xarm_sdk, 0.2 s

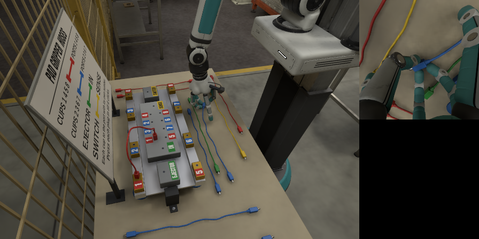R 401 53 16, -20 7 -98, 92 -33 -21, 19, tips 0 -10 146, 89 -29 145, 13 18 144, -12 16 145, -90 -30 144. Base. Camera 678 719 668, -16 -67 -73, -97 23 1
arm.set_servo_cartesian([400.8, 52.9, 16.0, -168.0, 0.2, 70.3])
arm.set_gripper_position(100)
arm.move_thumb(0.0, -10.0, 146.2)
arm.move_index(89.0, -28.8, 144.7)
arm.move_middle(12.5, 17.7, 144.4)
arm.move_ring(-11.6, 16.4, 144.6)
arm.move_little(-90.4, -29.6, 144.2)
base.move(0.0, 0.0, 0.0)

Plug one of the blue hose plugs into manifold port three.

arm.set_servo_cartesian([399.7, 53.2, 14.8, -167.8, -0.1, 70.5])
arm.set_gripper_position(189)
arm.move_thumb(0.0, -20.5, 145.7)
arm.move_index(98.1, -31.3, 140.1)
arm.move_middle(19.5, 26.7, 145.9)
arm.move_ring(-17.6, 25.4, 146.2)
arm.move_little(-97.5, -31.6, 140.2)
base.move(-0.2, -0.1, 0.0)
